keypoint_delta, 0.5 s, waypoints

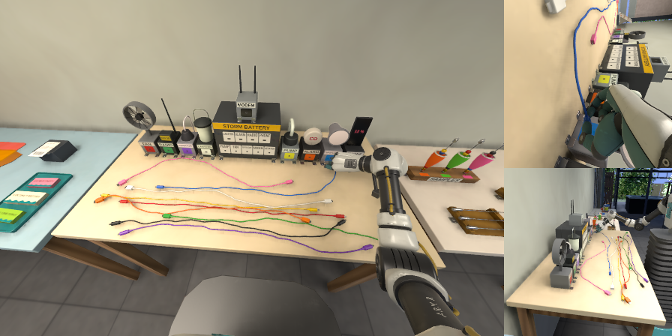R 358 546 516, 5 68 73, -100 0 7, 2, tips 18 34 106, 19 57 108, 6 45 62, -10 44 55, -22 42 50. Base. Camera 582, 0 74 68, 100 1 0

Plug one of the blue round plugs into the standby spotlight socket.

R501506518495499500504499499t501509495i501491495m500501500r500499500l501499501 B499500500
